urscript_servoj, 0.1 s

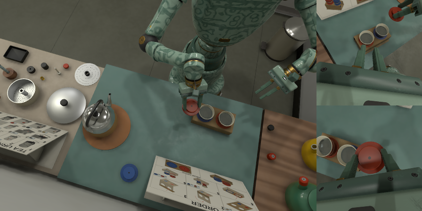R joints 46 33 -35 115 75 -116 -110, 545 -191 149, 50 12 -86, 24 -97 1, 56. L joints 56 36 -40 118 -142 91 -25, 511 82 234, 38 -60 -70, -85 -53 0, 19. Torso joints 298. Base. Camera 862 -373 1019, -34 3 -94, -3 100 5
servoj([0.8076, 0.5779, -0.6086, 2.0039, 1.3156, -2.0285, -1.9276]) # right
rq_move(124) # right
servoj([0.9848, 0.6331, -0.6932, 2.0633, -2.4761, 1.5963, -0.4432]) # left
rq_move(212) # left
set_torso([0.298])
set_base([0.000, 0.000, 0.0000])

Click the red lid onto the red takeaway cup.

servoj([0.8814, 0.4872, -0.6658, 2.0053, 1.3925, -2.1006, -1.9186]) # right
rq_move(129) # right
